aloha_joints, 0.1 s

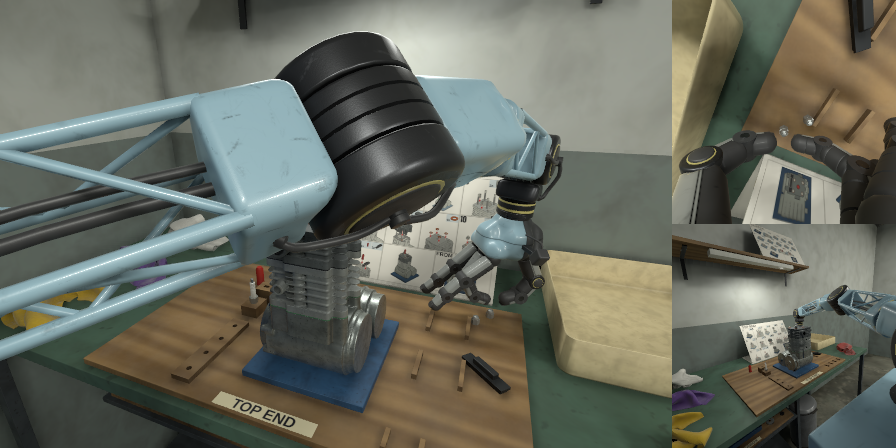R joints 40 75 50 42 -47 79 -130, 895 -370 48, -3 5 -100, -52 85 6, 16, tips 0 -21 158, 30 124 157, 0 19 160, -30 124 158. Torso joints 455. Base. Camera 204 -407 442, 82 45 -35, 48 -88 -1
[0.696, 1.308, 0.877, 0.732, -0.814, 1.386, -2.275, 0.11, 0.000, -0.021, 0.158, 0.030, 0.124, 0.157, 0.000, 0.019, 0.160, -0.030, 0.124, 0.158, 0.455, 0.000, 0.000, 0.000]

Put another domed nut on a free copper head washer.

[0.692, 1.312, 0.866, 0.752, -0.822, 1.358, -2.259, 0.11, 0.000, -0.021, 0.158, 0.030, 0.124, 0.157, 0.000, 0.019, 0.160, -0.030, 0.126, 0.156, 0.455, 0.000, 0.000, 0.000]
